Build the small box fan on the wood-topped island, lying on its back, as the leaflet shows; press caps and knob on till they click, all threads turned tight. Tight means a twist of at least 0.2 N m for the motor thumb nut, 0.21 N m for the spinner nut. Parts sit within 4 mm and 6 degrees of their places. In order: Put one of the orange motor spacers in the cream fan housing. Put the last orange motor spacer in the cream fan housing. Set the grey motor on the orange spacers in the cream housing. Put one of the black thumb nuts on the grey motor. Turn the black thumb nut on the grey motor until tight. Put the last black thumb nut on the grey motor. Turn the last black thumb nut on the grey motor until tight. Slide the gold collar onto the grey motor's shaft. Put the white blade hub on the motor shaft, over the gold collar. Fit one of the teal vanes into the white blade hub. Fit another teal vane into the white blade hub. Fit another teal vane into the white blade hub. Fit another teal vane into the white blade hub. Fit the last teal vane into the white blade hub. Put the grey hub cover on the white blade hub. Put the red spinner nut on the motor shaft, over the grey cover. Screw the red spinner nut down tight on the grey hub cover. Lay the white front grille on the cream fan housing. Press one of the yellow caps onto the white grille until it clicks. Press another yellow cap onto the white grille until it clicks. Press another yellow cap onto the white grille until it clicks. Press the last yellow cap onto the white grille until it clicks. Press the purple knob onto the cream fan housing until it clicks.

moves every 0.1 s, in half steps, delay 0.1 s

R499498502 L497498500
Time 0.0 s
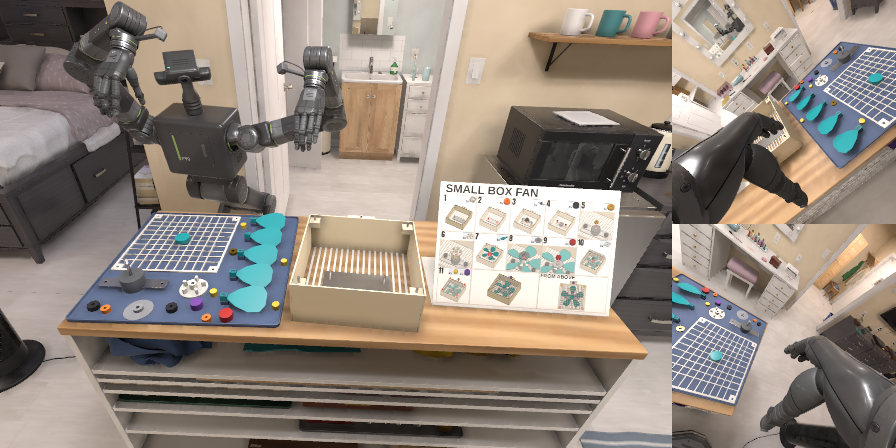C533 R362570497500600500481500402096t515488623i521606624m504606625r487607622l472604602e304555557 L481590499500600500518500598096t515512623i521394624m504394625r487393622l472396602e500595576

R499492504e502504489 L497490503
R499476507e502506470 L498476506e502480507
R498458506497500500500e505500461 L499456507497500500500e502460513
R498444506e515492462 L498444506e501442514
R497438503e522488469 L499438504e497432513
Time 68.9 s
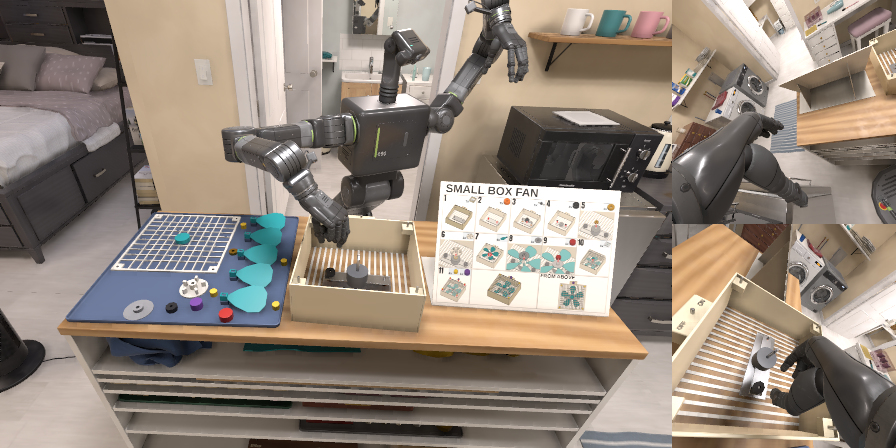C533 R501627427500600500594500465017t516524624i515569625m506544574r490540566l478539560e434594496 L626550540500600500460500592096t515512623i521394624m504394625r487393622l472396602e644541625

hold
Rt499500501i500501500
Rt499496501i500506501m499500504
Rt499486502i501515502m499501519
Rt500474501i504527501m498528543
Rt501472499i505525499m499552544
Rt501478497i506519497m501553527
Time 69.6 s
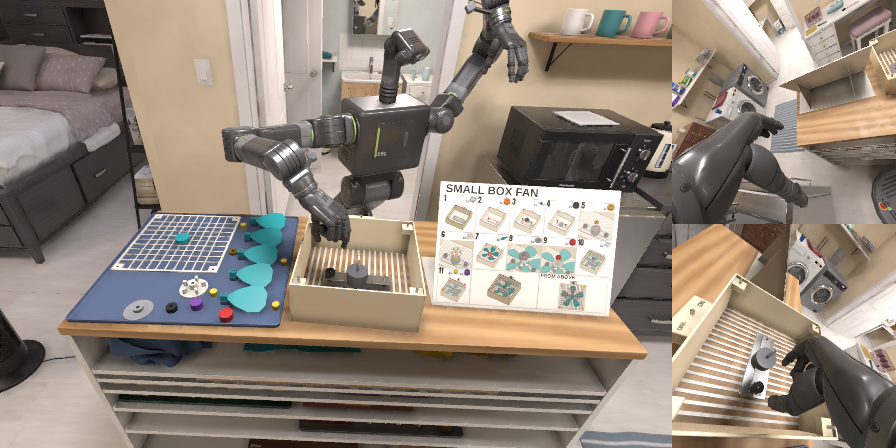C533 R501627427500600500594500465056t515504626i518593627m504557610r490540566l478539560e434594496 L626550540500600500460500592096t515512623i521394624m504394625r487393622l472396602e644541625

Rt500489497i505509497m502536506
Rm502517500
hold
hold
hold
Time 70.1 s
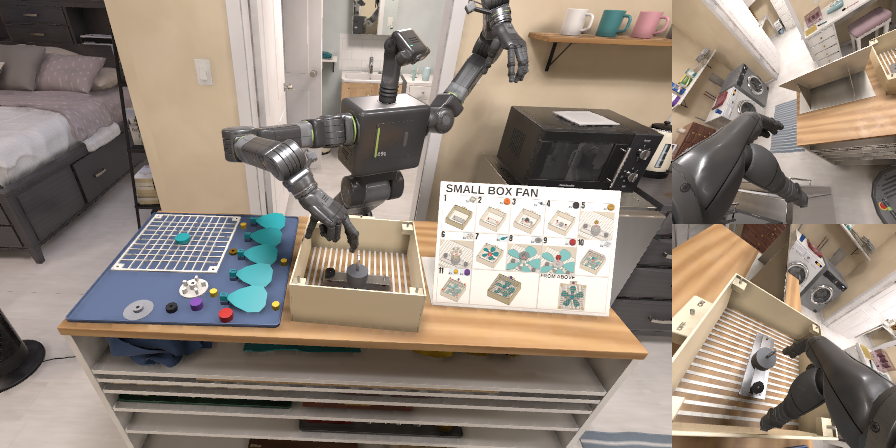C533 R501627427500600500594500465096t515488623i524602626m507606626r490540566l478539560e434594496 L626550540500600500460500592096t515512623i521394624m504394625r487393622l472396602e644541625

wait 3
R497502500500496500500t500508502i500499500m500497500
R497508500498490499500t500514502i500494500m500491500
R497528500498488499500t500516501i500492500m500489500
R497550500500490500500t500511500i500494499m500489500
R496564502500494500500t500509500i500492499m500489500
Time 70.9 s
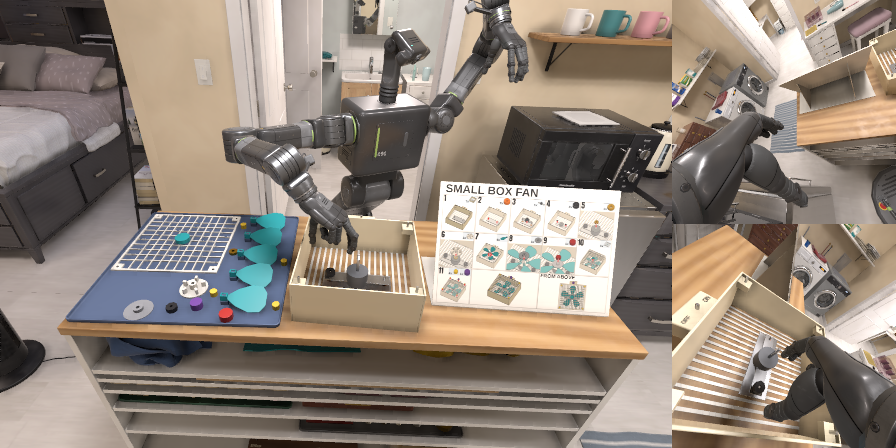C533 R502631426500600499596500470077t515503625i523593626m507596626r490540566l478539560e434595495 L626550540500600500460500592096t515512623i521394624m504394625r487393622l472396602e644541625

R496566502500496500500t500511500i500491500m500488500
R496554502t500512500i500490500m500488500
R497540500t500510500i500489500m500488500
R499522502t500509500i500489500m500488500
Rt500502500m500494500
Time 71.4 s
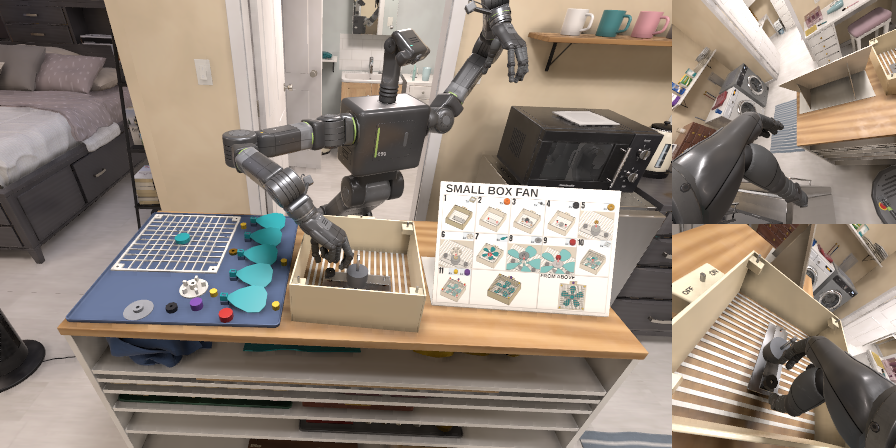C533 R501643426500600500596500473044t515518625i523578626m507578626r490540566l478539560e434598495 L626550540500600500460500592096t515512623i521394624m504394625r487393622l472396602e644541625

Rt500503500i500494500m500495500
Rt500502499i500497499m500498499
Rt500507499i500496499m500495499r500500498l501500499
Rt500501500i500498500m500499500r500499500l501500500
Rt500504500i500497500m500498500r500500499l500500499
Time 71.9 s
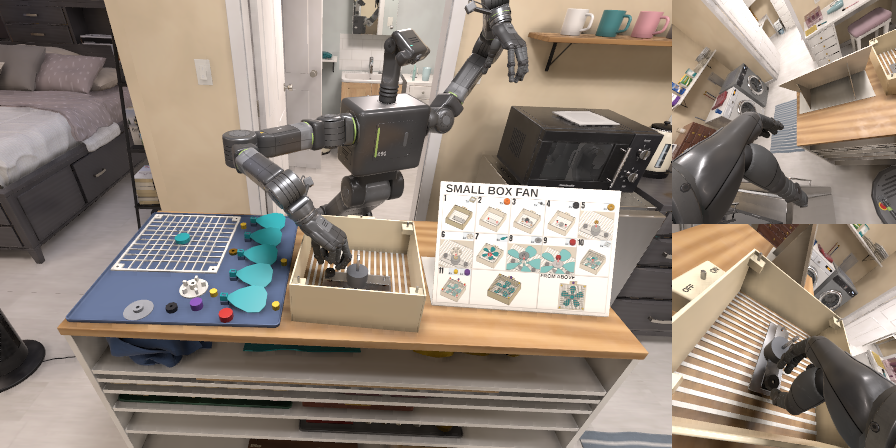C533 R501644426500600500596500473029t515525624i523569625m507569625r490540566l479539559e434598495 L626550540500600500460500592096t515512623i521394624m504394625r487393622l472396602e644541625

Rt500498500i500501500m500501500r500500501l500500501
hold
hold
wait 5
R497508500
R497516500
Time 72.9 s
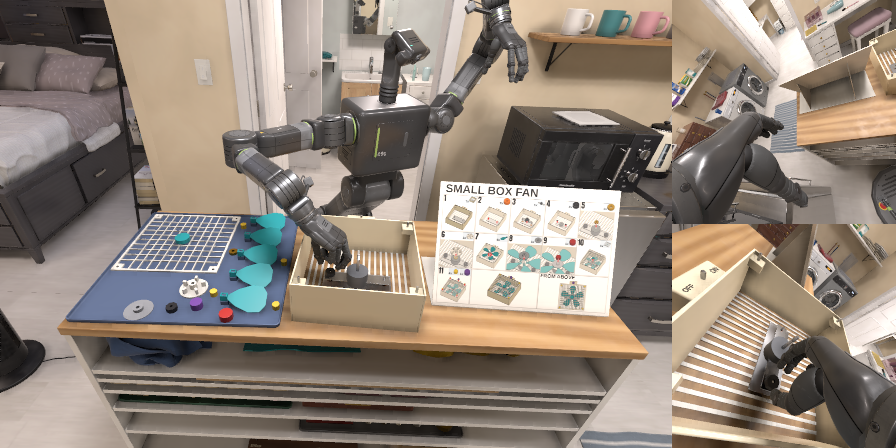C533 R501644426500600499596500473032t515523624i523570625m507570625r490540566l479539560e434598495 L626550540500600500460500592096t515512623i521394624m504394625r487393622l472396602e644541625

R497526500
R499528502
R497526503
R497522503
R496514502
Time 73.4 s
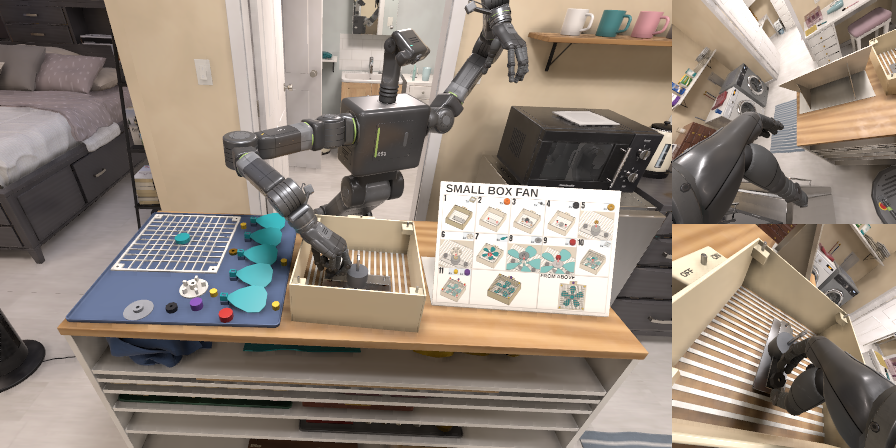C533 R501650427500600500596500473032t515523624i523570625m507570625r490540566l479539560e434600495 L626550540500600500460500592096t515512623i521394624m504394625r487393622l472396602e644541625

R497506500
hold
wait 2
Rt500505500i500496500m500496500
hold
Ri500496500m500496500
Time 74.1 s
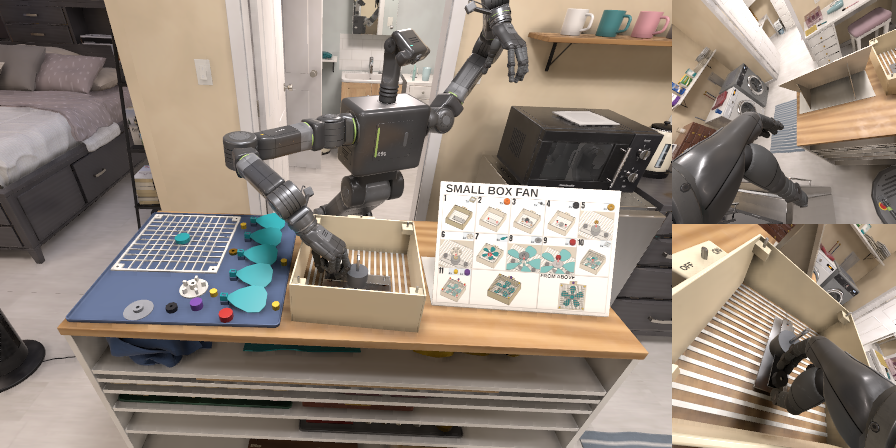C533 R501651426500600500596500473027t515526624i523568625m507568625r490540566l479539560e434600495 L626550540500600500460500592096t515512623i521394624m504394625r487393622l472396602e644541625

Rt500504500i500496500m500496500
Ri500496500m500496500
Rt500504500i500496500m499500500
Rt500502500i500499500m500499500l500500499
Rt500506498i500498499m500497498r500500497l500500497
Rt500504499i500499499m500497499
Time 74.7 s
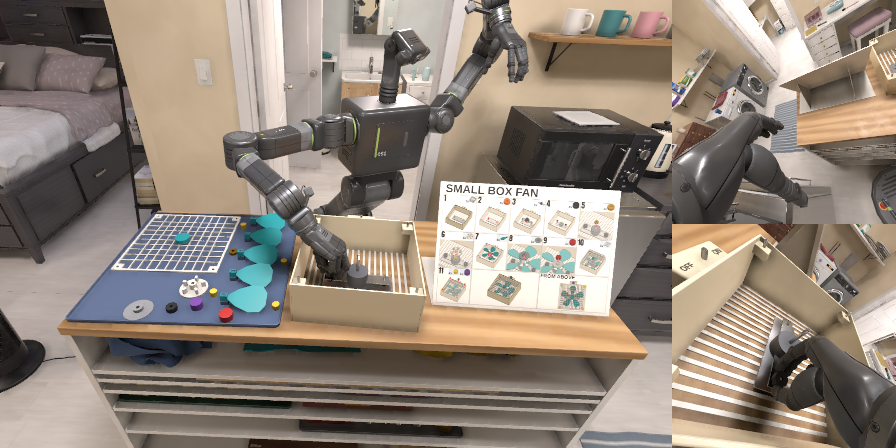C533 R502651426500600500596500473020t515529625i524564626m506565625r490540566l479539559e434600495 L626550540500600500460500592096t515512623i521394624m504394625r487393622l472396602e644541625

Rt500504499i500497499m500496499r500500497l500500497
R497500500501518498500t500505499r500500497
R496500502500550500500l500501498e485494517
R496500502500578500500r500501498
R496500502500588500500t501505499l500501498
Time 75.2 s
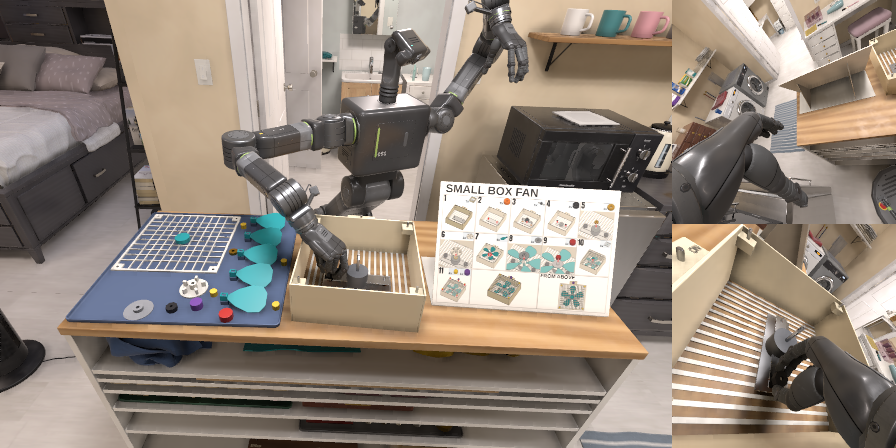C533 R501651426500600500589500454019t515530624i524564625m507564625r490540561l478540555e433600497 L626550540500600500460500592096t515512623i521394624m504394625r487393622l472396602e644541625

R496502502500590500500t502506499i499497500m500496499r500501498
R496502502500590500500i499496499m500495498
R496502502500594500500r499501498l500500499
R497502500500598500500e526488464
R497502500500604500500
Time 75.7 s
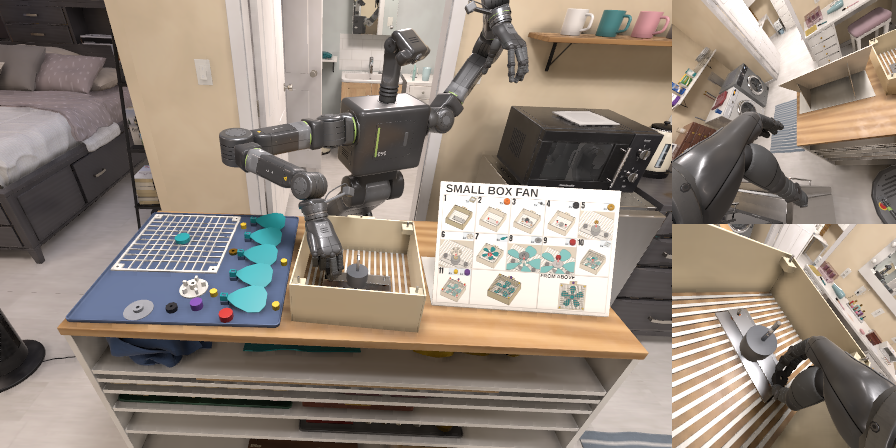C533 R502651427500600501525501403018t515531624i524564625m507564625r490542558l478541553e431599499 L626550540500600500460500592096t515512623i521394624m504394625r487393622l472396602e644540625

R497500500500612500500
R499502502500620500500e578482420
R499502502500626500500
R497500500502624501500
R497500500502626501500e606492425
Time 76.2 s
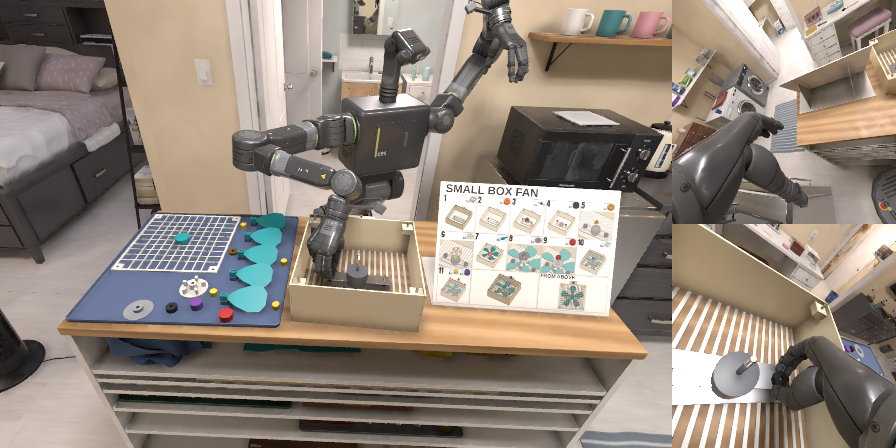C533 R502651427501600500434501425019t516530625i524563625m507563625r490542558l478541553e446596483 L626550540500600500460500592096t515512623i521394624m504394625r487393622l472396602e644541625

R499502502502626501500e608482435
R499502502502624501500t501508498m499497500r500501499l501501499e604460448
R499502502502624501500e604448458
R497502500502626501500e600450465
R497500500500600500500e576470477
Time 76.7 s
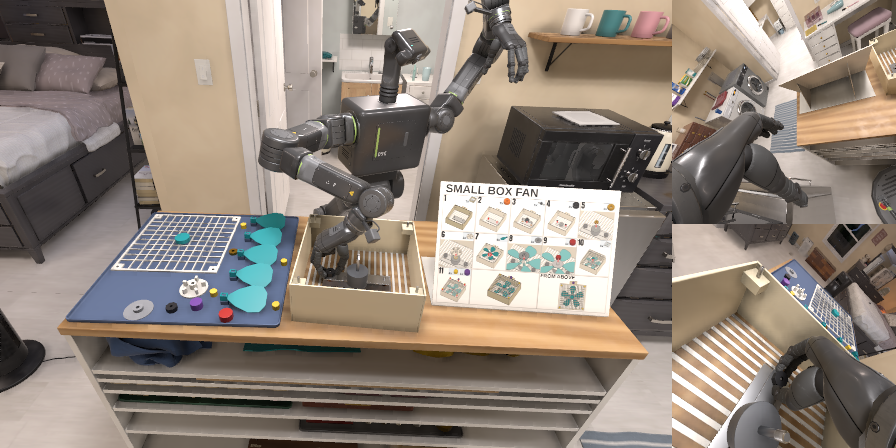C533 R502651427500600500400500508018t515530624i524563625m506563626r490543558l479542552e464590474 L626550540500600500460500592096t515512623i521394624m504394625r487393622l472396602e644540625

R497500500500556500500
hold
hold
hold
Rt501506499i499498500m500498499
Rt500502500i500499500m500499500
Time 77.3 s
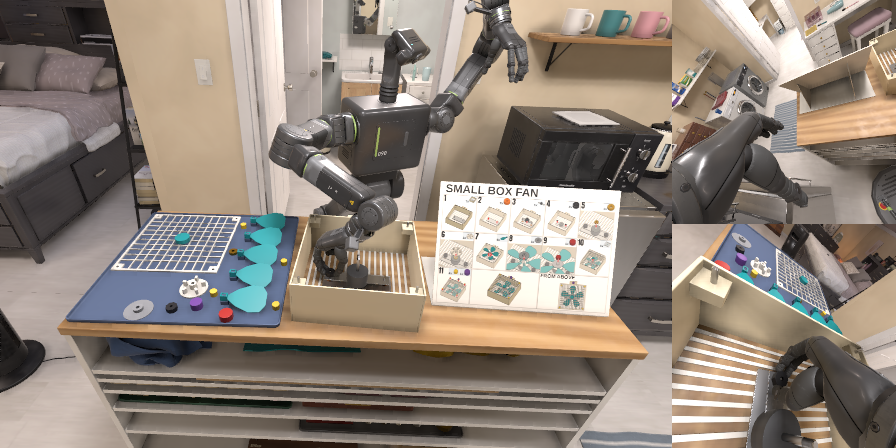C533 R502651426500600500409500542020t514529625i524564625m506564626r490543557l479542552e472586471 L626550540500600500460500592096t515512623i521394624m504394625r487393622l472396602e644540625

R496500502t500499500i500501500m500501500
Rt500499500m500501500
Rt500498500i500502500m500502500
Rt500498500i500503500m500503500
Rt500496500i500504500m500504500
Ri500502500m500504500r500499502l500499501
Rt501498500i500501500
Ri500501500r500497504l501497503
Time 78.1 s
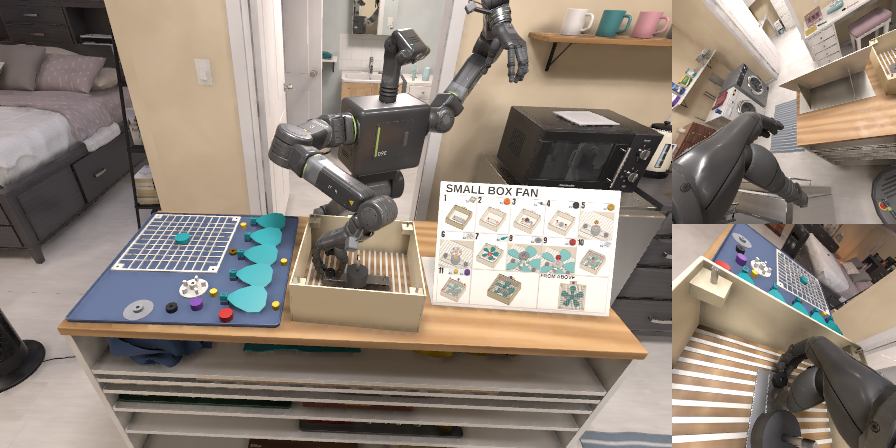C533 R502651426500600500409500542029t514524625i524568625m506569626r490542558l478541553e472586471 L626550540500600500460500592096t515512623i521394624m504394625r487393622l472396602e644540625

Rm500500499r500498504l501498503
Rr500498503l500499505
R499500502500492500500r500500502
R497498500500456500500r500500502e496486505 Le508506497
R496496502500414500500l501500502
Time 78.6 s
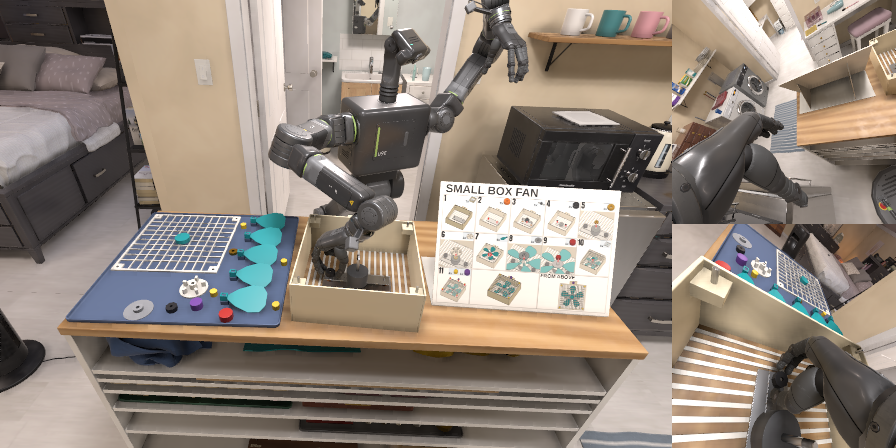C533 R502651426500600500408500538030t515524625i524569625m506569625r490539563l478539558e471585472 L626550540500600500460500592096t515512623i521394624m504394625r487393622l472396602e644540625

R495494503500386500500r500500502
R497496503498380499500e440482529
R496500502498382499500r500501501
R497500503500382500500
R497502503500380500500
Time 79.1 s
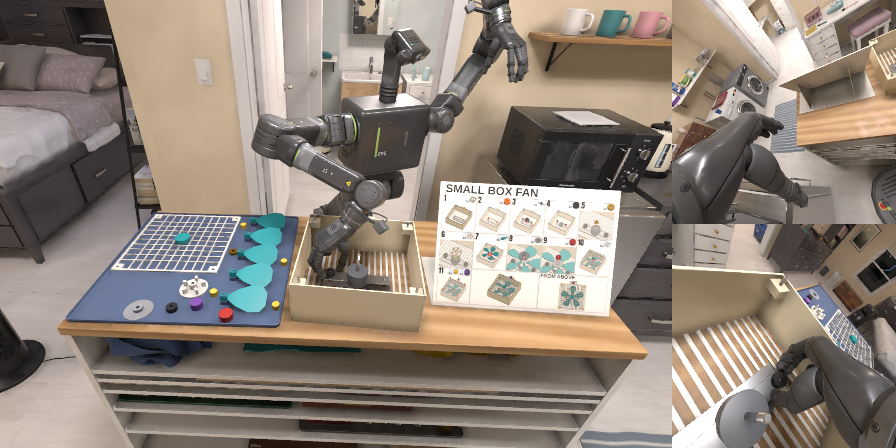C533 R502650426500600500409500458030t515524625i524569625m506569625r490540566l479539560e459582478 L626550541500600500460500592096t515512623i521394624m504394625r487393622l472396602e644540625

R496500502500380500500
R496500502500382500500
R496498502500382497500
R494500500500390497500
R494500500500398497500
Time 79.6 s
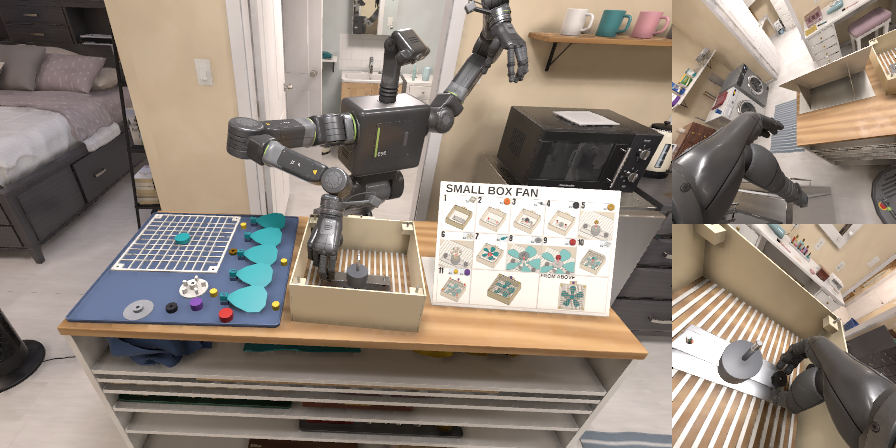C533 R502651427499600501487501401030t515524625i524569625m506569625r490540566l479539560e437590493 L626550540500600500460500592096t515512623i521394624m504394625r487393622l472396602e644540625

R496500499498406499500
R496500499500410497500
R494500498500416497500
R494502498500418497500
R496502499500416497500
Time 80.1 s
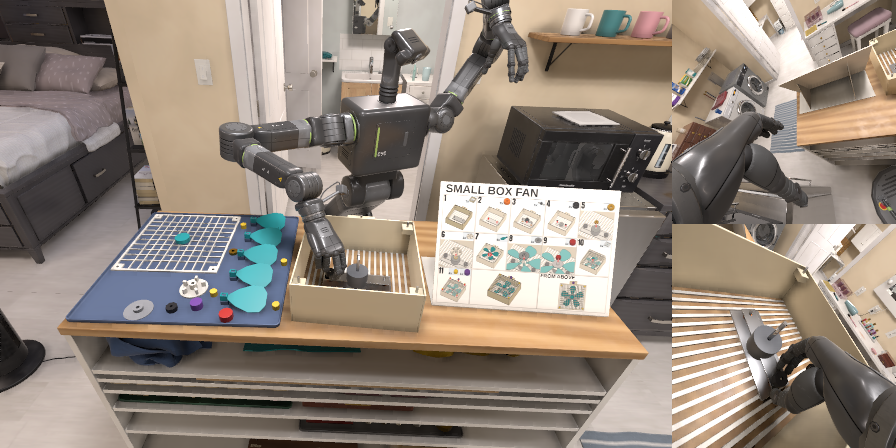C533 R501651427499600500567500425030t515524625i524569625m506569625r490540566l479539560e430595501 L626550540500600500460500592096t515512623i521394624m504394625r487393622l472396602e644540625

R497504500500416497500
R498502499498438499500
hold
R499500502500492500500
hold
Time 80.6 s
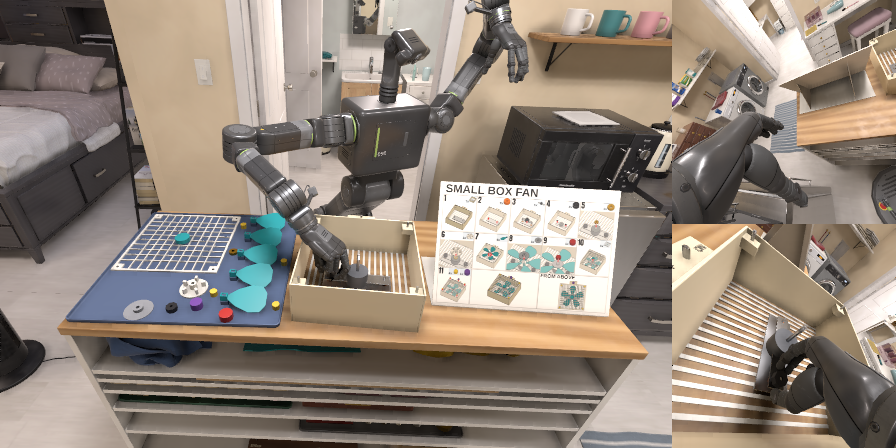C533 R502651426500600500593500464030t515524625i524569625m506569625r490540566l479539560e433595496 L626550540500600500460500592096t515512623i521394624m504394625r487393622l472396602e644540625

R496500502
hold
Rt500506500i500496500m501496500
Ri500495500
Rt500506500i500495500m500496500
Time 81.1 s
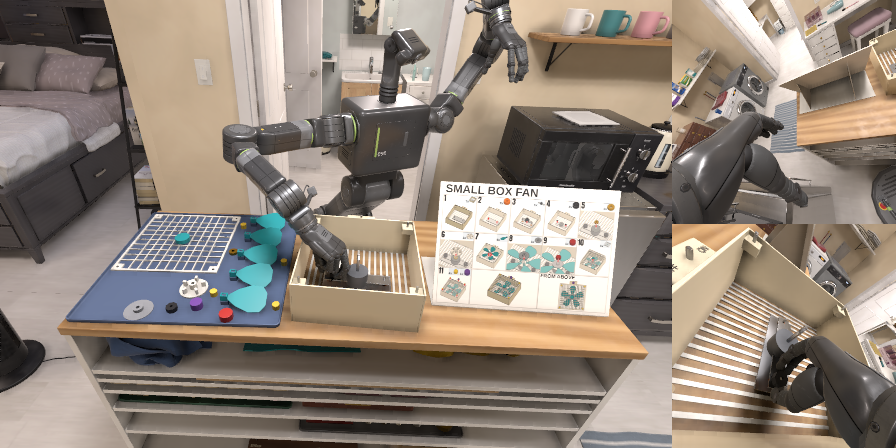C533 R502651426500600500594500465023t515528625i524566625m507566625r490540566l479539560e433595496 L626550540500600500460500592096t515512623i521394624m504394625r487393622l472396602e644540625

Rt500505500i500495500m500495500
Rt500500499i499499500
Rt500504498i499498499m500499499l500500499
Rt500508498i499497499m500499499r500500498l500500498
R496500502t500507498i500498499r500500497l500500497
Rt500506499r500500497
Ri499497499r500500497l501500497
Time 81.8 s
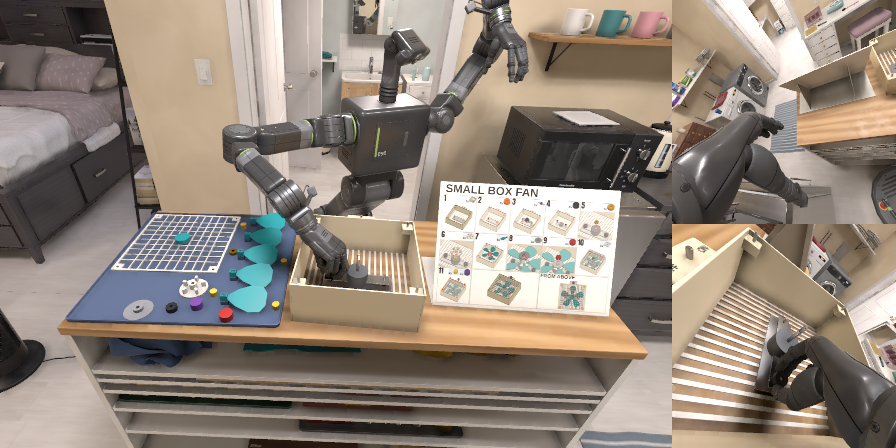C533 R501651426500600500594500465019t515530624i524564625m507565625r490540563l479539558e433595496 L626550540500600500460500592096t515512623i521394624m504394625r487393622l472396602e644540625

R497500500500512500500m500497499l501501498
R497500500500542500500r500501498
R496500502500570500500t501506499r500501498l500501499
R496500502500582500500l500501499
R496502502500584500500r500501498l500501498
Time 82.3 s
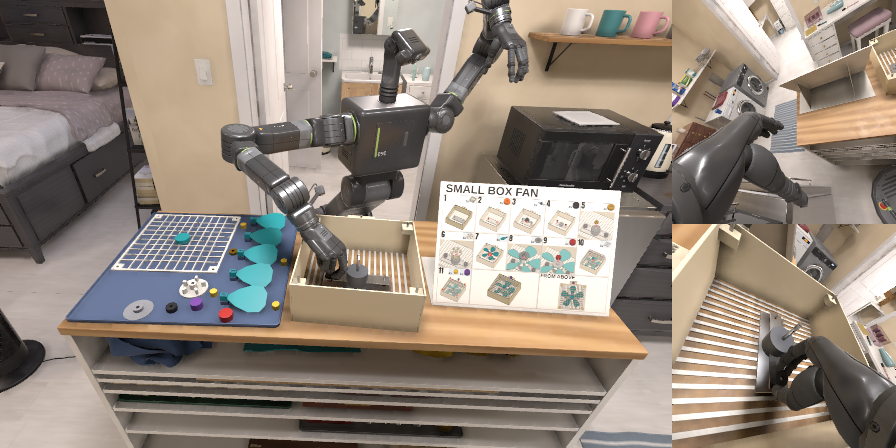C533 R501651427500600500578500438019t515531624i524564625m507565625r490541560l479540555e430596500 L626550540500600500460500592096t515512623i521394624m504394625r487393622l472396602e644540625

R497502500500586500500t501507498i500496499
R497500500500590500500m499496498r500501498
R497500500500594500500l500500499
R497500500500598500500
R497500500500610500500
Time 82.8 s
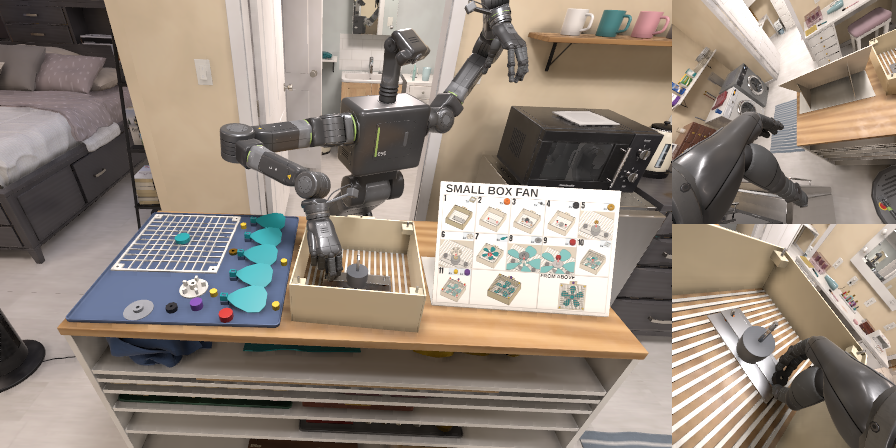C533 R501651427500600501525501403018t515531624i525564625m506564625r490542558l479541553e431595499 L626550540500600500460500592096t515512623i521394624m504394625r487393622l472396602e644540625

R497500500499616502500
R497500500499622502500i498495499m500498500
R497500500499622502500e601478418
R497500500500622500500
R497502500502622501500e604490437
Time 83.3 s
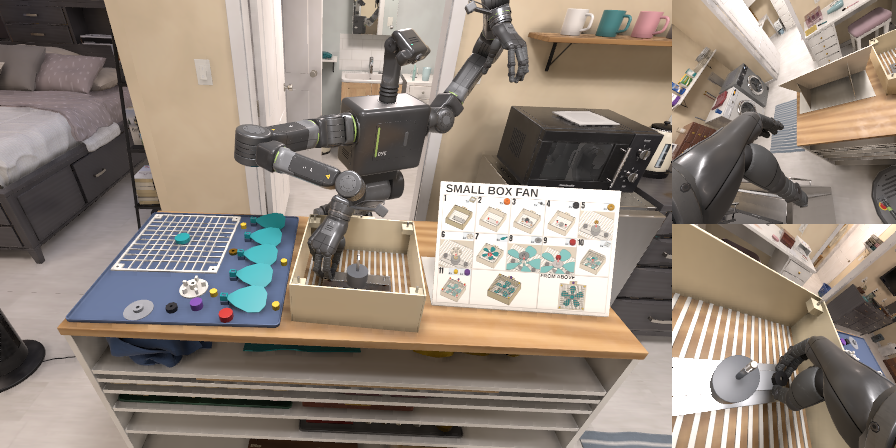C533 R502651427500600500436500423018t515530624i524564625m506563625r490542558l478541552e447591484 L626550540500600500460500592096t515512623i521394624m504394625r487393622l472396602e644540625

R497502500503620500500e603482447
R497502500503620500500e602472457 Le507504495
R497500500503622500500e593474464
R497500500502608501500e582480473
R497500500500570500500
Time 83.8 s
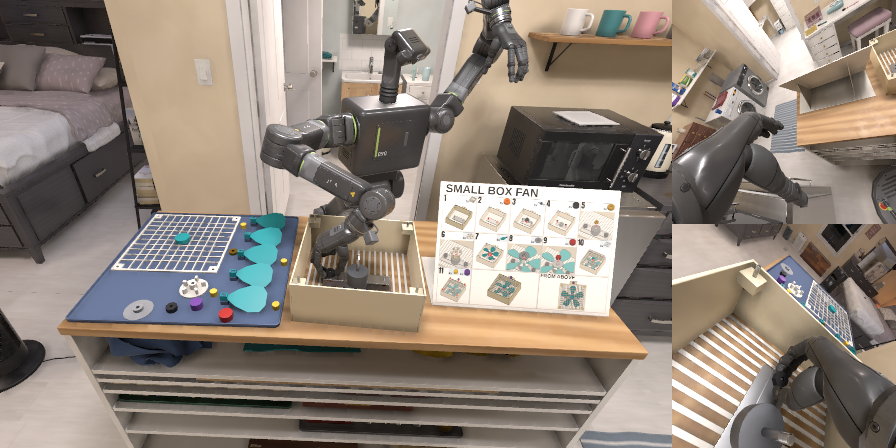C533 R502651426500600500401500513018t514530624i524563625m506563625r490542558l478541552e468586473 L626550540500600500460500592096t515512623i521394624m504394625r487393622l472396602e644540625

hold
hold
hold
Ri500497499m501499499
Rt501503500i500499500m500499500
Rt500499500i499500500m499500500
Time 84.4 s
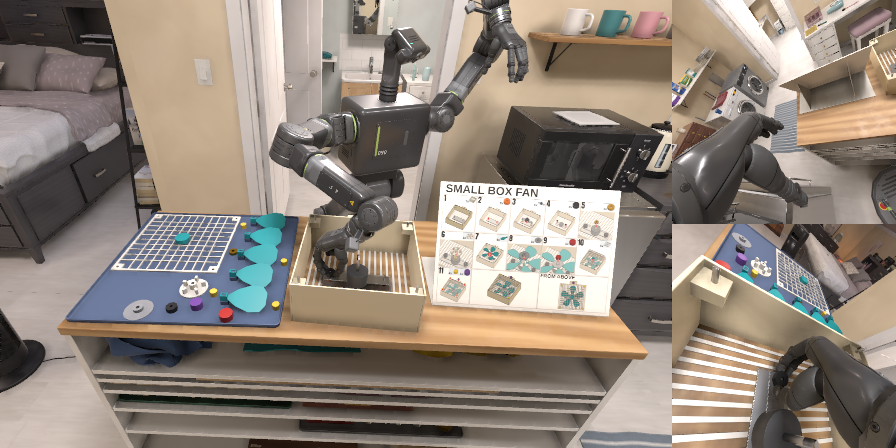C533 R502651426500600500409500542019t514529625i524564626m505564625r490542558l478541552e473585471 L626550540500600500460500592096t515512623i521394624m504394625r487393622l472396602e644540625

R496500502i499501500m500501500
Rt500498500i500502500m500502500
Rt500498500i500503500m500503500
Rt500496500i500504500m500504500
Rm500502500
Rt501498500m501502500r500500503l500500502
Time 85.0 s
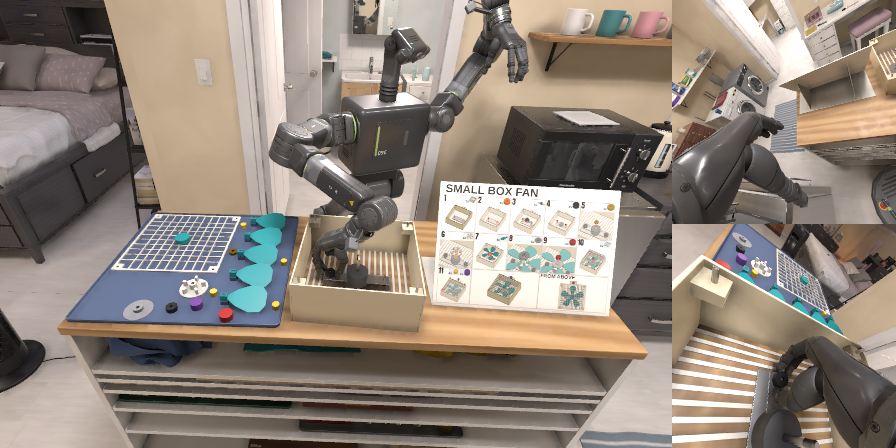C533 R502651426500600500409500542028t513525625i523568625m505568625r490542558l478541552e473585471 L626550540500600500460500592096t515512623i521394624m504394625r487393622l472396602e644540625

Rr500500504l500499503
Rt501500500r500499503
Rr500500502
R499500502500498500500r500500502l500500502
R499498502500468500500
R497496500500426500500r500500502e481476513
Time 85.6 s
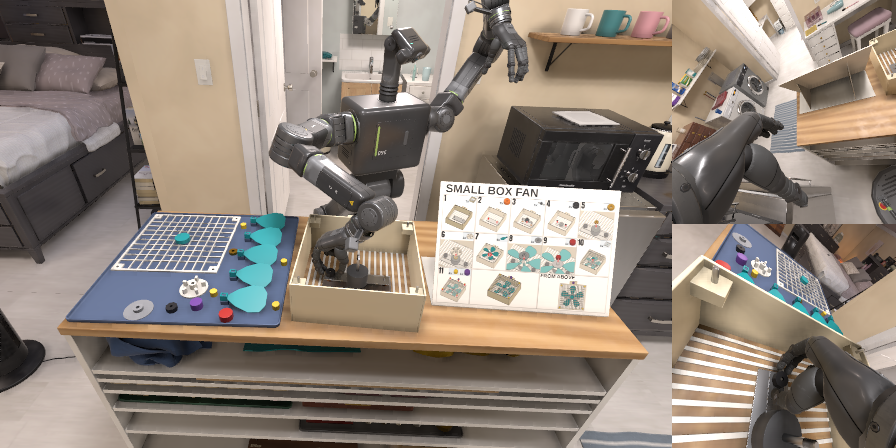C533 R502651426500600500409500542029t514525625i523569625m506569625r490542562l478540556e473585471 L626550540500600500460500592096t515512623i521394624m504394625r487393622l472396602e644540625

R496494502500394500500l500500502
R495496503500382500500r500500502
R497498503498380499500r500499501
R497502503500380497500r500499501l501500501
R496502502500380500500
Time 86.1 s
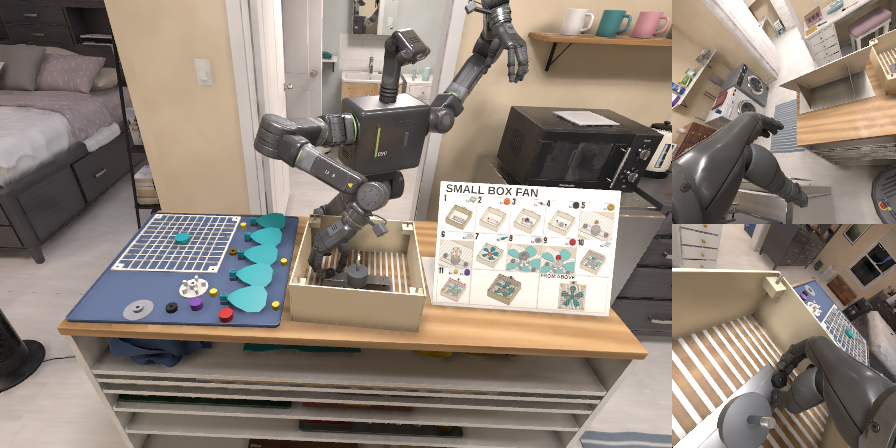C533 R502651426500600500411500454029t514525625i523569625m506569625r490541565l478540559e456582480 L626550540500600500460500592096t515512623i521394624m504394625r487393622l472396602e644540625

R496500502500382500500r500499501l501499501
R496500502498382499500e412542561
R496500502500380497500
R493500502498386499500
R494500500498396499500
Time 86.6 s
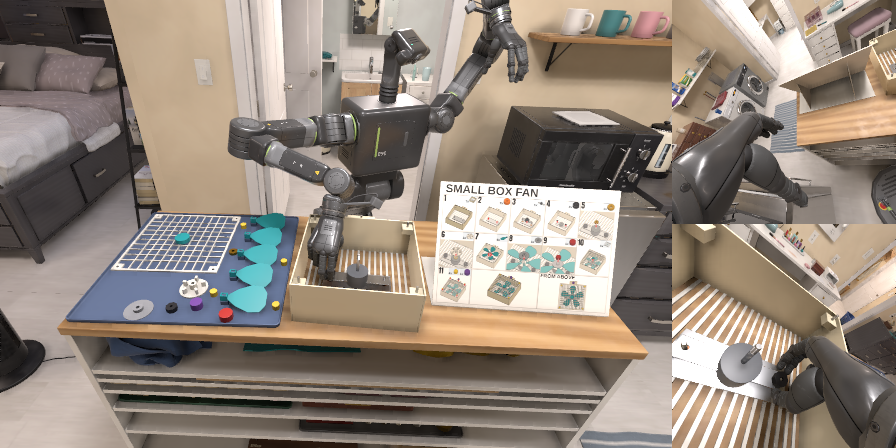C533 R502651427500600501481501402029t514525625i523569625m506569625r490540566l479539560e438590492 L626550540500600500460500592096t515512623i521394624m504394625r487393622l472396602e644540625

R496498499498404499500
R496500499500410497500
R496500499500416497500
R494500498501418498500
R496502499501418498500
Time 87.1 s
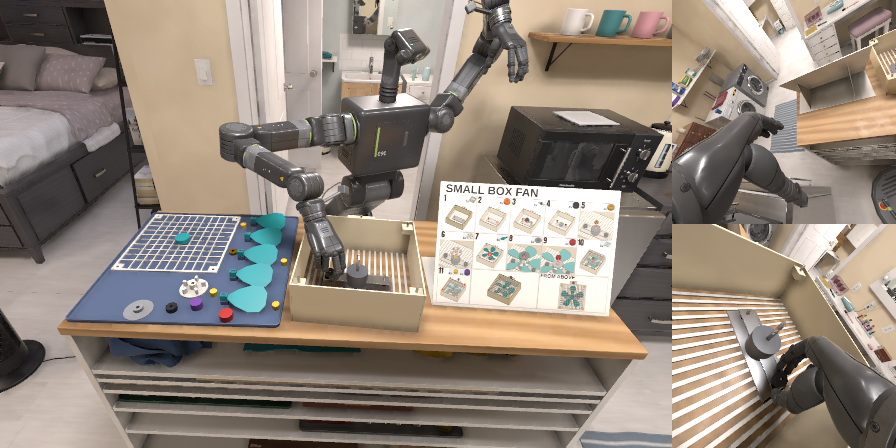C533 R502651427499600500558500419029t514525625i523569625m506569625r490540566l479539560e430596501 L626550540500600500460500592096t515512623i521394624m504394625r487393622l472396602e644540625

R497504497500414497500
R497504500500430497500
R498502499500460497500
R499500502
hold
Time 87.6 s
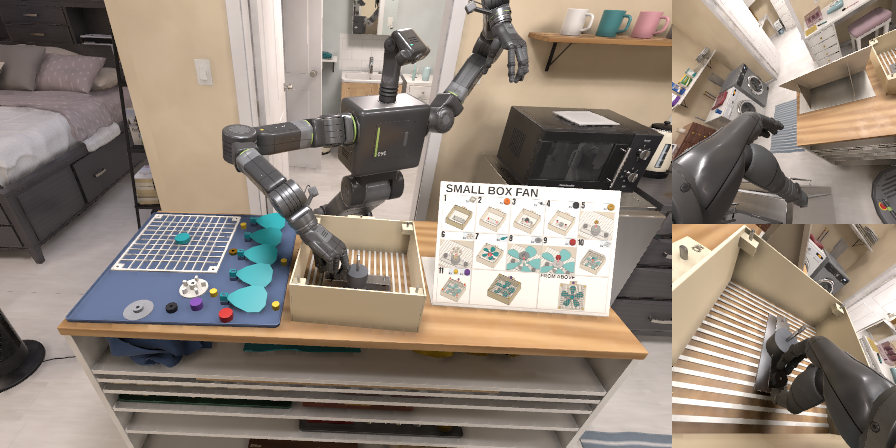C533 R502651426500600500593500464029t514525625i523569625m506569625r490540566l479539560e433595496 L626550540500600500460500592096t515512623i521394624m504394625r487393622l472396602e644540625

hold
Rt501504500i500497500m500498501
Rt501506500i500495500m500496501
R494500500i500495500m500495500
Rt500505500i500495500m500494500
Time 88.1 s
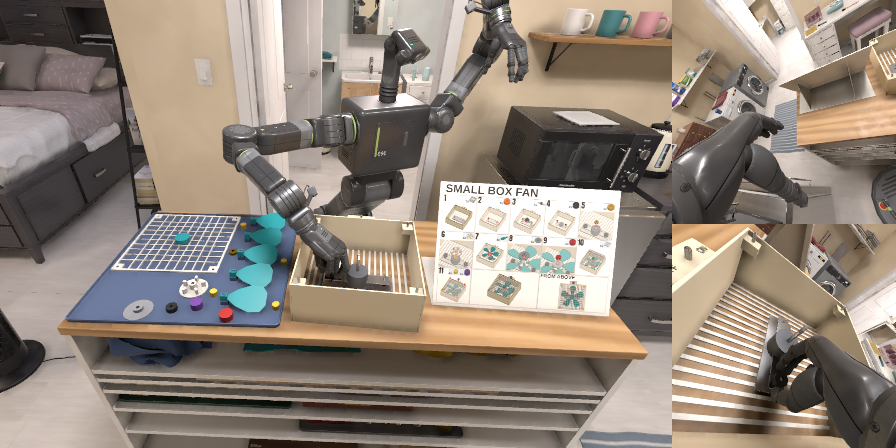C533 R502651426501600500593499464024t515528625i523566626m506567626r490540566l479539560e433595496 L626550540500600500460500592096t515512623i521394624m504394625r487393622l472396602e644540625

Rt500499500i500499500m500494500
Rt500503499i500497499m500498499
Rt500508497i499495498m500497497r500500497l500500498
R496500502i499496499m500498498
Rt500506499m500497499r500500497l501500497
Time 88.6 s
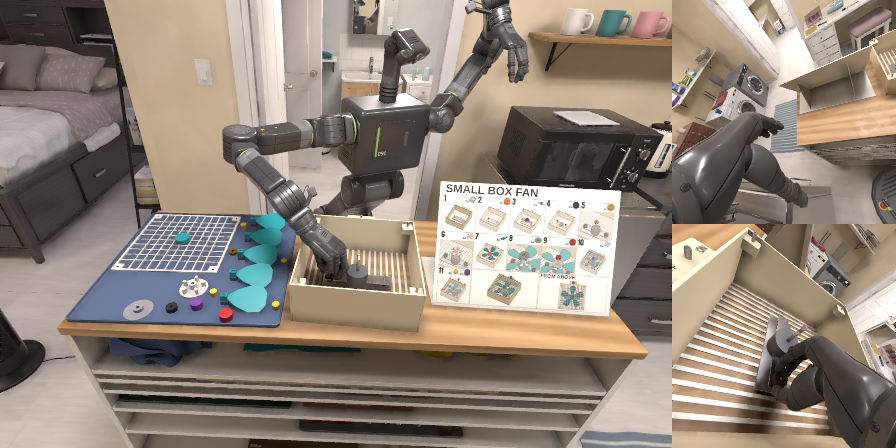C533 R501651426501600500593500464019t515530624i524564625m506564625r490540564l479539559e433596496 L626550540500600500460500592096t515512623i521394624m504394625r487393622l472396602e644540625

Rt500505499r500500497
R499498502499504502500l500500497
R497500500499532502500
R496500502500562500500r499501498l500501499
R496500502500580500500t501506499i500496499l500501499
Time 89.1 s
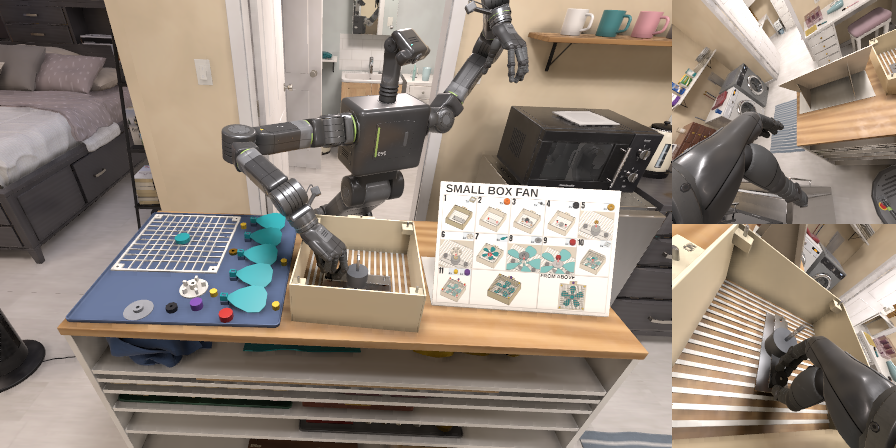C533 R501651426500600500585500447019t515530624i524564626m506564626r490540561l479539555e431596499 L626550540500600500460500592096t515512623i521394624m504394625r487393622l472396602e644540625

R496500502500584500500i500495499m500496499
R496502502500586500500t502507498r500501499l500501499
R496502502498590499500r500501498l500501499
R497500500498592499500i498494498l500501499
R499500502500596500500r500501499l500500499
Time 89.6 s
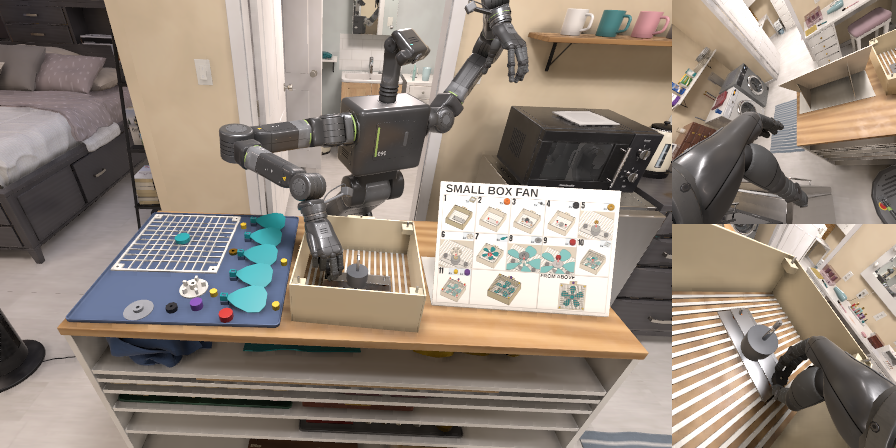C533 R501651427500600500529500404018t515531624i525564626m507564626r490541558l478541553e431596500 L626550540500600500460500592096t515512623i521394624m504394625r487393622l472396602e644540625

R499500502500604500500r500501499
R499500502500614500500
R499500502500620500500
R497500500500622500500
R497500500500620500500e603482425
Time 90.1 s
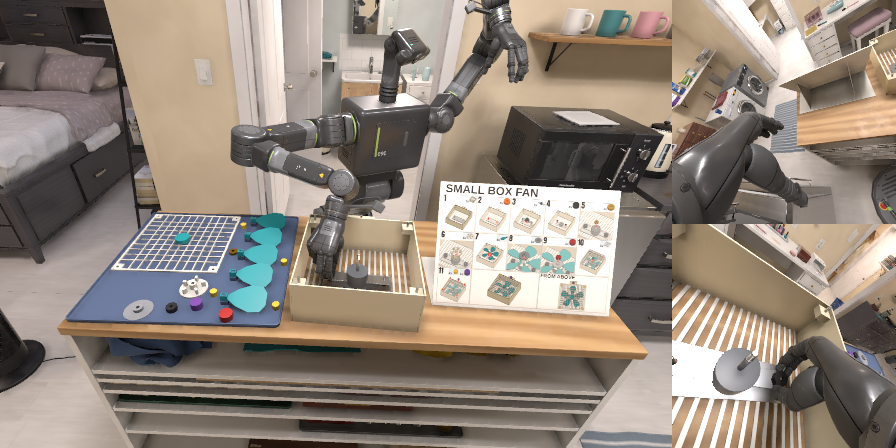C533 R502651426500600499441500420018t515530624i524563625m506563625r490542557l478541553e445592485 L626550540500600500460500592096t515512623i521394624m504394625r487393622l472396602e644540625

R499500502502622501500
R499502502502622501500e607478442
R499502502502622501500i499496499e606470452
R497500500500622500500e601464464 Le510504498
R497500500500616500500e587480470
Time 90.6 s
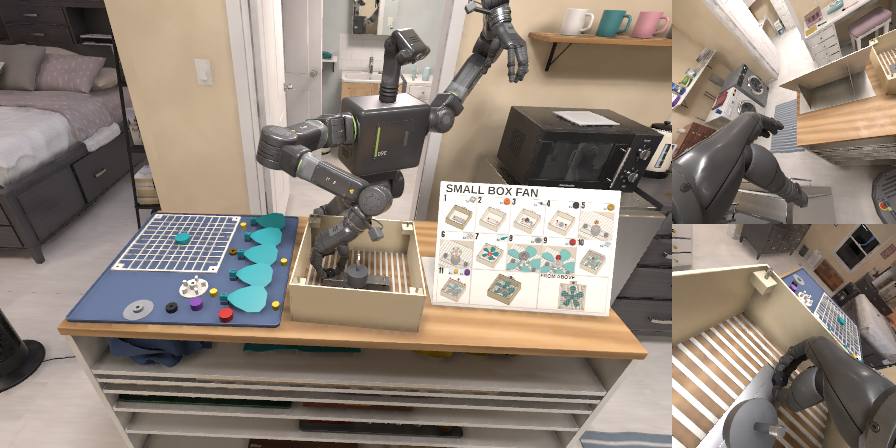C533 R502652426499600500400499507018t515530624i524563625m506563625r490542557l478541553e467586473 L626550540500600500460500592096t515512623i521394624m504394625r487393622l472396602e644540625

R497500500500580500500
R497500500500538500500
Rt502507499
Rt502505499i500497499m500498499r500500501
Rt503506499l501500501
Rt501503499i500498499m500499499
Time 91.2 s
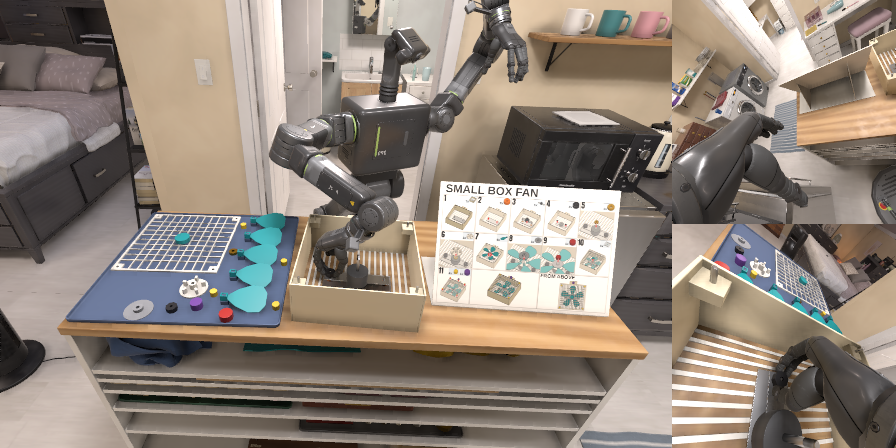C533 R502651426499600500409499542019t515529624i524563625m506563625r490542558l478541553e473586471 L626550540500600500460500592096t515512623i521394624m504394625r487393622l472396602e644540625

R497500500t500501500i499500500m500499500r500500499l500500499
Rt500499500i499501500m500501500l499500499
Rt500498500i500502500m500502500
Rt500498500i500502500m500502500
Rt500497500i500503500m500503500
Ri500503500m500503500
Rm500503500r500500501l501500501
Rm500502500r500499504l501500503
Rt501499500
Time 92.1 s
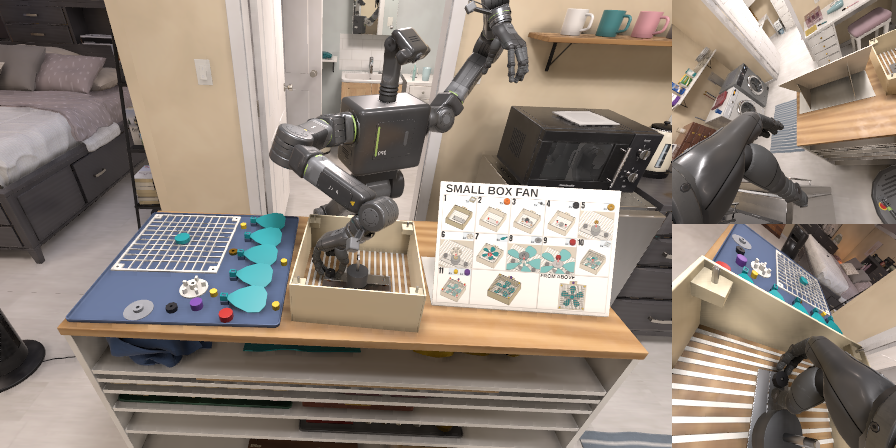C533 R502651426499600500409499542028t514525624i524569625m506569626r490542558l478541553e473586471 L626550540500600500460500592096t515512623i521394624m504394625r487393622l472396602e644540625

Rl500500503
Rr500500502l501498503
R496498502500480500500r500500502l501498503
R496496502500438500500r500500502l501499503
R496494502501402498500r500500502e467476516
